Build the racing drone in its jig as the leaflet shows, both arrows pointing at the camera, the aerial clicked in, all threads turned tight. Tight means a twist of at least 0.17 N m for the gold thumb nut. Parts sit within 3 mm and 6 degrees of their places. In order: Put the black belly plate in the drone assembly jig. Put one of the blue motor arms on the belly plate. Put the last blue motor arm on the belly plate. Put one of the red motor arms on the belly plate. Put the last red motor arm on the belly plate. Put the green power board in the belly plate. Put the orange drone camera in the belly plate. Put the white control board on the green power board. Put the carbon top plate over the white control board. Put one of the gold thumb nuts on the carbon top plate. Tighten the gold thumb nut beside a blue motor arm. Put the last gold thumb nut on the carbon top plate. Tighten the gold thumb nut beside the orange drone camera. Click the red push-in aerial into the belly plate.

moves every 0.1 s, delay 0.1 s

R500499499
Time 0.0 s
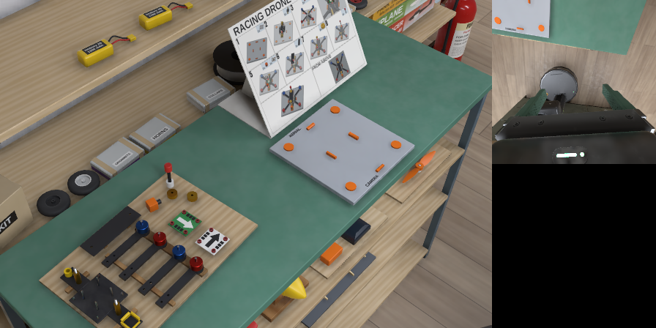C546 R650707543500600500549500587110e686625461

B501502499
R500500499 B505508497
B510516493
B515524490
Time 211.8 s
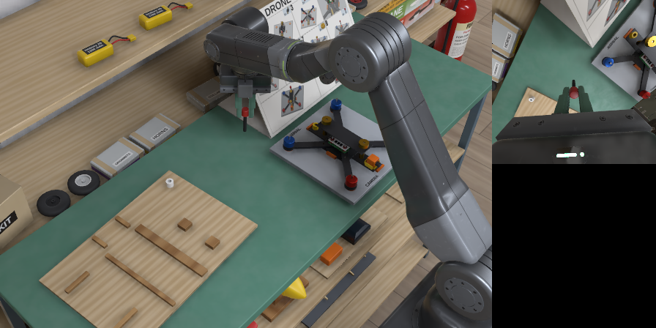C546 R503747526500600500600500501016e551651456

R547499524501495500500
R547499524501494500500
R548501524500494499500
R547505525500494499500
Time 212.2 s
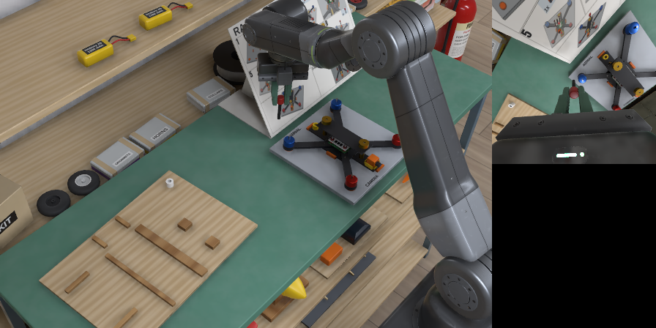C546 R524747537500600500600500509016e560649462

R544510524500494500500
R537518518500495500500
R527525513501496499500
R514526506
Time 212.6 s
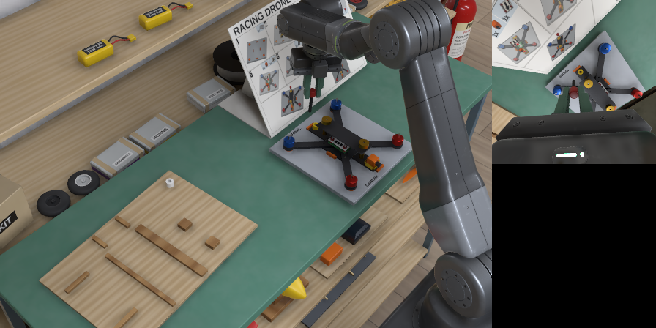C546 R543752547500600499598500518016e567651469

R504522501500499500500
R500512499
hold
hold
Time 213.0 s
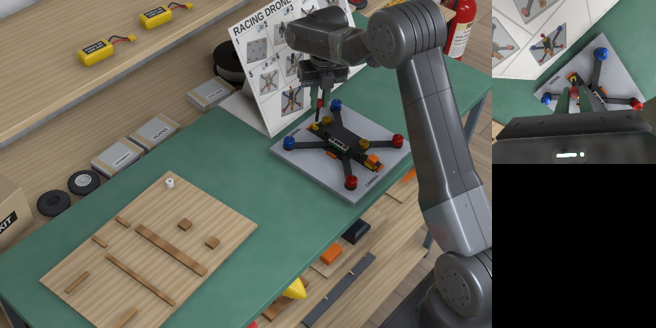C546 R546762549500600499598500520016e567654473

hold
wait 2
R499499498
hold
R499499498
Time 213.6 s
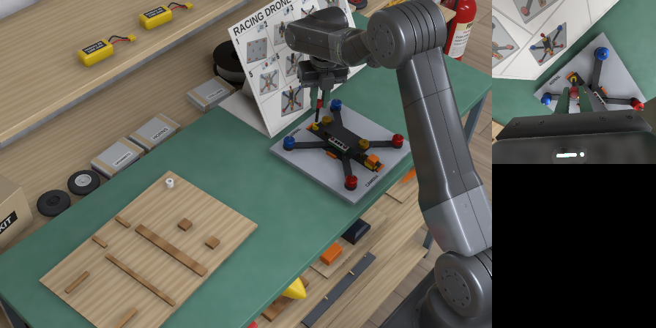C546 R546762549500600500598500520016e567654473

hold
hold
hold
R501501499501500500500
R501503498
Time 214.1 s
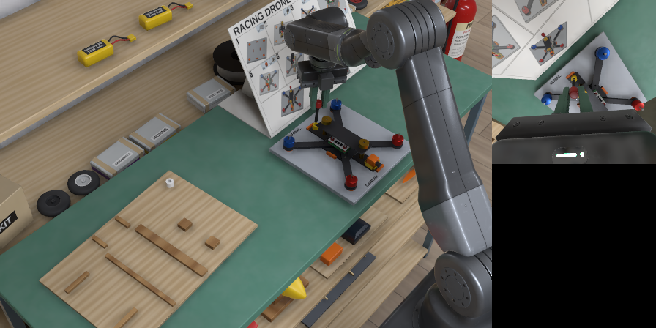C546 R546762549500600500598500520016e567654473

R500505498
R500505499
R500504499
R500504499
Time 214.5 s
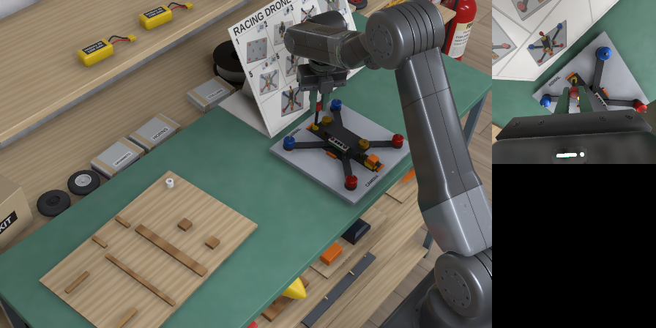C546 R546764549500600500598499520016e567655473

R500504499
R500506499
R500505499
R501504498
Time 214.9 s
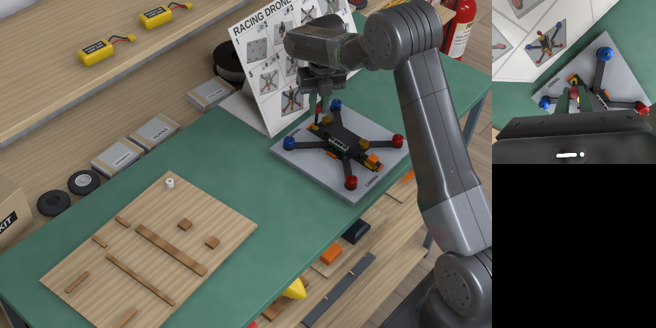C546 R546766549500600500598499520016e566656474

hold
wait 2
R500503499
R500504499
R500506499
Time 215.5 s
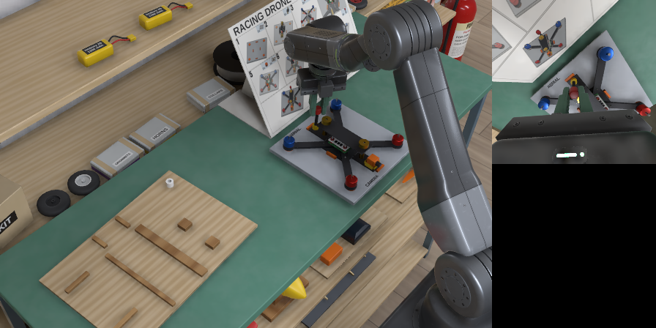C546 R546767549500600501598500520016e566656475

R500507499
R500508499
R500509498
hold
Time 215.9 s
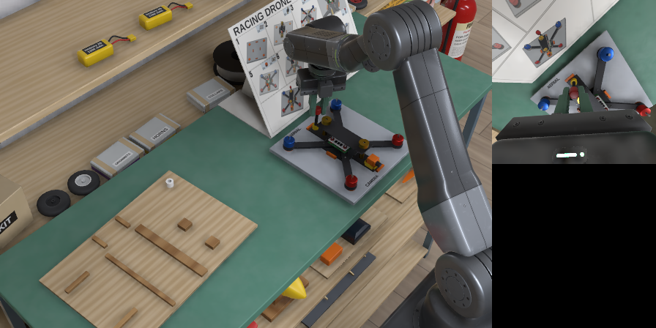C546 R546767549501600501598499520016e566656475

hold
R501507498
R501504498
R501502498
R500500498
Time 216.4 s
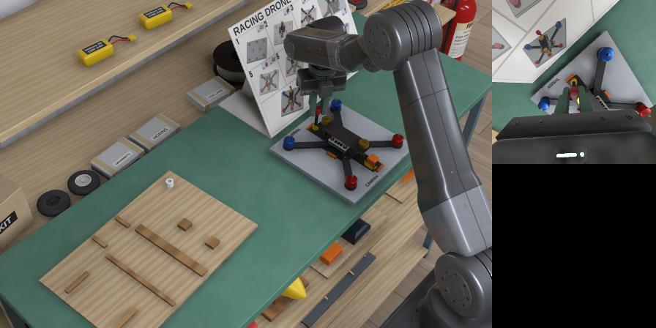C546 R546767549500600501598500520016e566656475

hold
hold
hold
R499500497500498500500
R498500496500497500500
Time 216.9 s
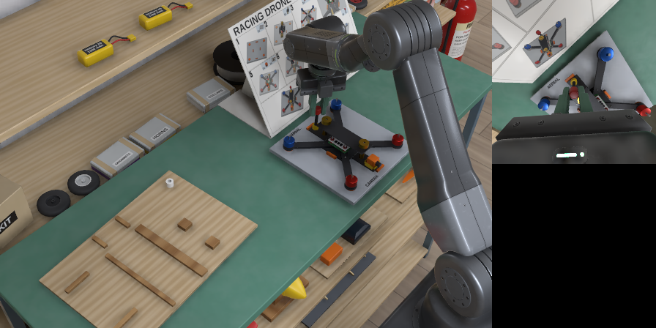C546 R546767549500600501598499520016e566656474

R498500496
R499500497500499500500
hold
hold
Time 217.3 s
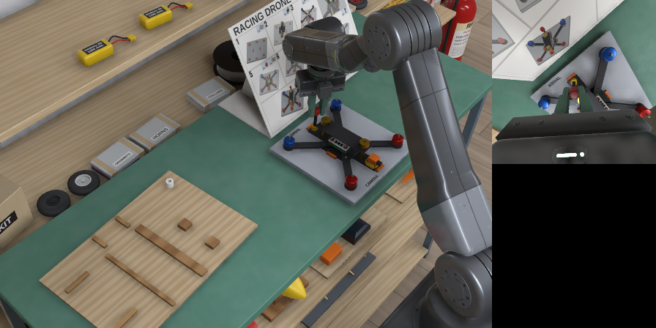C546 R545767548500600501597499523016e566656474

R501500498499500500510
hold
hold
R500500498500500500500
hold
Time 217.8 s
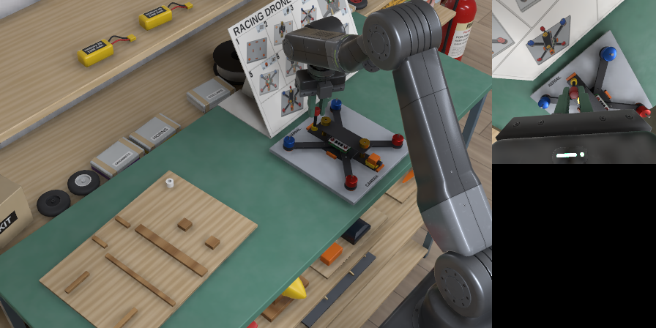C546 R545767548500600501597500523020e566656474

hold
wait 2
R501485499
R501471498500500500533
R503458494
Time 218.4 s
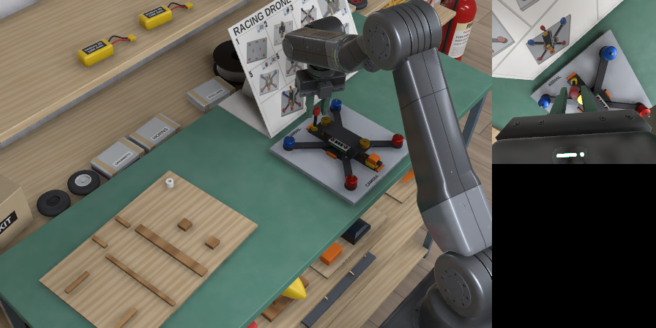C546 R545765548500600500597500523026e566655473

R505453488500500500540
R509456479500500500540
R512466473500500500540
R512476473500500500540
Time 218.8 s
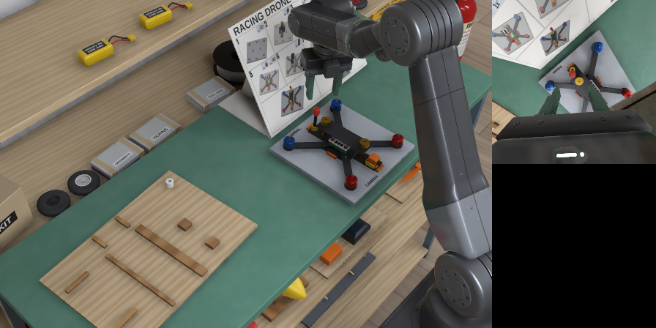C546 R547747543500600501597500523065e571645464

R510484478500500500540
R506492487500500500540
R502498495499500499520
R500500499
